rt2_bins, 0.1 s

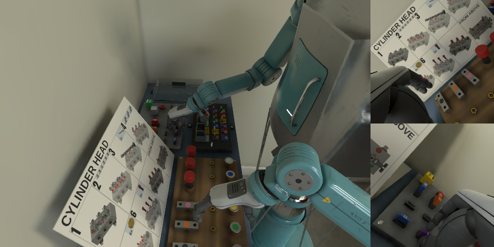R 469 -146 24, 10 -1 -100, 99 -10 10, 4, tips 15 33 125, 15 61 125, 6 44 74. L 306 274 147, -3 0 -100, -100 0 3, 96, tips 15 12 123, 21 -106 124, 4 -106 125. Base. Camera 374 547 647, 6 -76 -64, -100 -8 0

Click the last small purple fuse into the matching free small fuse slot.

0 128 128 128 128 128 128 244 128 128 128 128 128 128 128 128 128 128 128 128 128 128 128 0 128 128 128 128 128 128 128 128 128 128 128 128
